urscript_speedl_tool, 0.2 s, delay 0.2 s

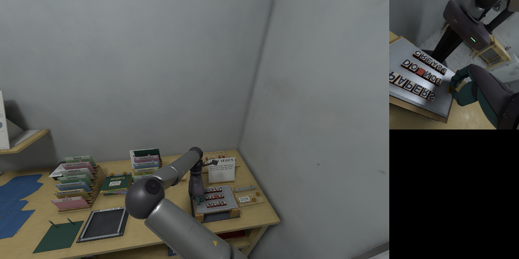R 24 675 386, -2 100 2, 9 2 -100, 6, tips 8 39 121, 24 58 123, 6 63 124, -10 42 57, -21 41 51. Base. Camera 785, 0 54 84, 100 0 0

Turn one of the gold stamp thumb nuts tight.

speedl(in_tool([0.000, 0.000, 0.000, 0.00, 0.00, 0.00]), a=5)
rq_move(255)
set_thumb([0.003, -0.017, 0.006])
set_index([-0.001, 0.006, 0.003])
set_middle([-0.001, 0.010, 0.000])
set_ring([-0.001, 0.007, -0.002])
set_little([0.000, 0.000, 0.000])
set_base([0.000, 0.000, 0.00])
